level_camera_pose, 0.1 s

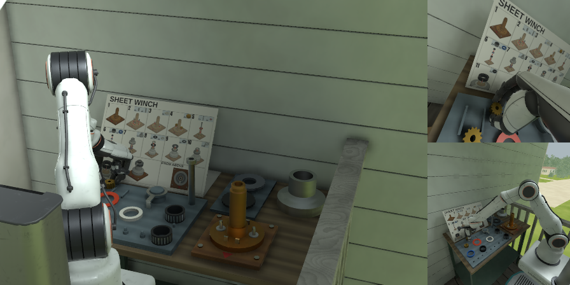R -346 911 1672, -8 99 7, 63 0 78, 30, tips 21 40 176, 34 91 178, 9 90 177, -14 58 83, -30 58 75. Base. Camera 952, 0 42 91, 100 -1 0
R414728668492599507563500578030t500500500i500500500m500500500r500500500l500500500 B500500500

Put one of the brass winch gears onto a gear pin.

R414726668492599507563500578014t501507498i499495499m500497499r499502498l500501498
